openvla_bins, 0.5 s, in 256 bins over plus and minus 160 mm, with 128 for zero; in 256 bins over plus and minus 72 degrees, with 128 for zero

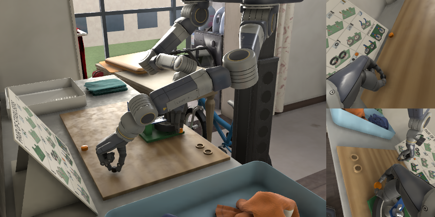R 60 72 1154, 3 93 36, -40 35 -85, 10, tips 15 28 124, 15 62 125, 7 44 67, -9 40 60, -21 40 54. L -154 183 972, 4 93 37, 97 6 -24, 5, tips 15 -32 124, 16 -59 125, 6 -44 66, -10 -40 59, -21 -40 53. Base. Camera 555, -3 -93 -37

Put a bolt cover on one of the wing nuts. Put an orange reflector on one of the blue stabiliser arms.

92 37 132 128 110 121 0 128 128 128 128 128 128 128 128 126 127 129 127 128 129 127 163 71 170 128 128 128 0 128 128 128 128 128 128 128 128 129 128 127 128 128 128 128 128 128 128
